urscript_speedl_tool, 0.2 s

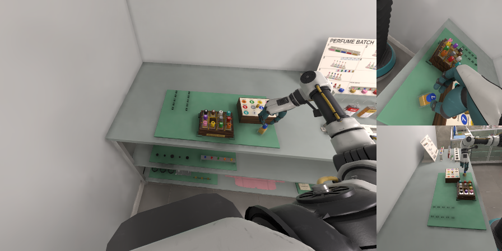R 368 572 447, 0 100 0, -99 0 10, 22, tips 15 28 125, 24 65 125, 6 65 125, -10 40 66, -21 39 60. Base. Camera 674, 0 80 60, 100 0 0

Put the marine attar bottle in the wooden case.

speedl(in_tool([0.001, -0.007, 0.064, -0.01, 0.00, 0.12]), a=5)
rq_move(183)
set_thumb([0.000, -0.008, 0.001])
set_index([0.000, 0.013, -0.001])
set_middle([0.000, 0.015, 0.000])
set_ring([0.000, 0.000, 0.000])
set_little([0.000, 0.000, 0.000])
set_base([0.000, 0.000, 0.00])
